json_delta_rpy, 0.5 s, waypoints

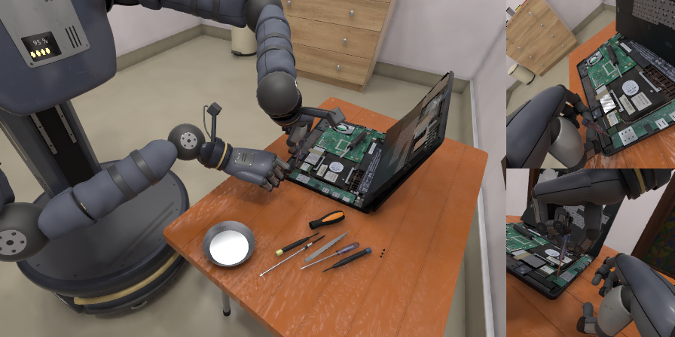R 519 149 544, 29 44 -85, 91 14 38, 17, tips 17 25 106, 17 69 107, 6 44 74, -10 40 66, -21 40 59. L 542 228 587, 2 5 -100, -1 -100 -5, 1, tips 17 -34 106, 19 -55 108, 6 -45 63, -10 -43 56, -22 -42 51. Camera 690 -290 1003, -34 65 -68, 87 49 3

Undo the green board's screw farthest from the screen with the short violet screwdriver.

{"right": {"position": {"x": 0.4, "y": 0.4, "z": -0.2}, "rotation": {"roll": 0.0, "pitch": 0.1, "yaw": 0.0}, "thumb": {"thumb_x": 0.1, "thumb_y": -0.5, "thumb_z": 0.8}, "index": {"index_x": -0.2, "index_y": 0.0, "index_z": -0.1}, "middle": {"middle_x": 0.0, "middle_y": 0.0, "middle_z": -0.4}, "ring": {"ring_x": -0.1, "ring_y": 0.3, "ring_z": -0.8}, "little": {"little_x": 0.3, "little_y": 0.1, "little_z": 0.1}}, "left": {"position": {"x": -1.2, "y": 0.7, "z": 0.6}, "rotation": {"roll": 0.3, "pitch": 0.6, "yaw": 20.5}, "grip": 0.00, "thumb": {"thumb_x": 5.0, "thumb_y": -22.0, "thumb_z": -12.0}, "index": {"index_x": 5.9, "index_y": 22.0, "index_z": -18.3}, "middle": {"middle_x": 0.0, "middle_y": -0.1, "middle_z": 0.1}, "ring": {"ring_x": -0.2, "ring_y": -0.3, "ring_z": -0.2}, "little": {"little_x": 0.4, "little_y": 0.0, "little_z": -0.1}}}
